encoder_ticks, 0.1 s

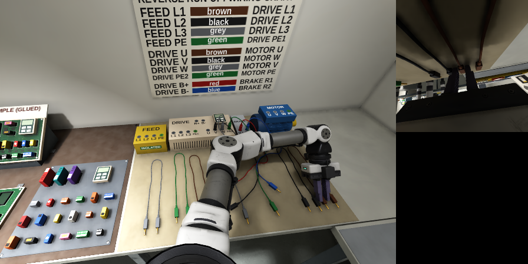R joints 14 77 89 67 59 92 98, 499 -474 16, -70 -1 -71, 2 -100 0, 16. Torso joints 664. Base. Head -6 43. Camera 252 -8 608, 72 -7 -69, -10 -100 0
2212,2920,3061,2810,2714,3093,3162,16,664,0,0,2048,1984,2543

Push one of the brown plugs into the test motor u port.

2213,2919,3062,2809,2716,3093,3162,0,663,0,0,2048,1983,2542
